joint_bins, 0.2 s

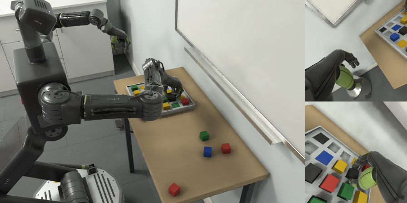R joints 82 18 -90 88 46 -78 79, 573 -26 799, 0 0 -100, 100 -8 0, 30, tips 15 23 125, 24 68 125, 6 68 126, -10 42 56, -22 42 51. L joints 97 82 -86 121 75 -68 37, 442 339 912, 0 0 -100, -100 9 0, 37, tips 15 -21 124, 23 -73 125, 6 -73 125, -10 -41 66, -21 -39 59. Torso joints 295. Base. Camera 45 -1077 1669, 30 74 -61, 92 -40 -3

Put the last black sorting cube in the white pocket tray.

132 136 132 136 133 123 126 94 128 128 128 128 129 128 128 129 128 128 128 128 128 128 128 128 128 128 128 128 128 128 98 128 128 128 128 128 128 128 128 128 128 128 128 128 128 128 128 128 128 128
